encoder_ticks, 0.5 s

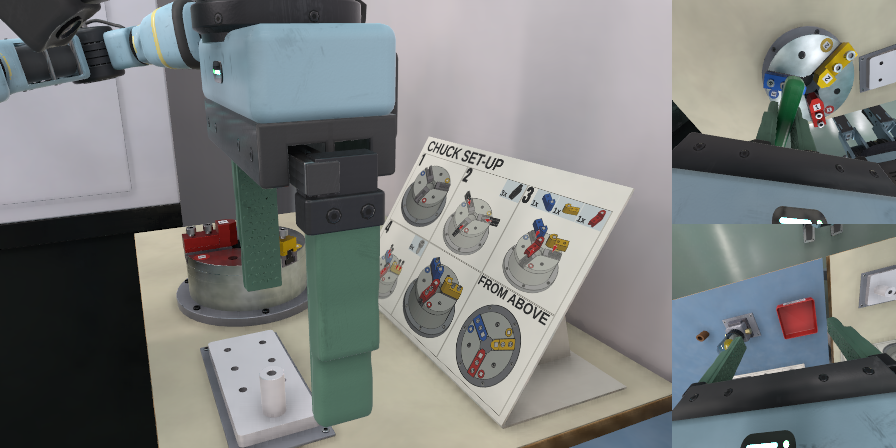R joints 4 113 16 125 -66 85 -142, 312 -388 300, 0 0 -100, 0 100 0, 110. L joints 107 60 -88 103 -85 97 11, 447 337 250, 1 -1 -100, -53 -85 0, 17. Torso joints 508. Base. Camera 255 -598 413, 34 89 -31, 93 -36 -2
2098,3329,2228,3471,1297,3014,435,110,3265,2729,1047,3216,1086,3149,2179,17,508,0,0,2048

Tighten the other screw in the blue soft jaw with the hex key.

2099,3329,2228,3471,1297,3015,435,110,3251,2730,1065,3220,1081,3157,1419,0,508,0,0,2048
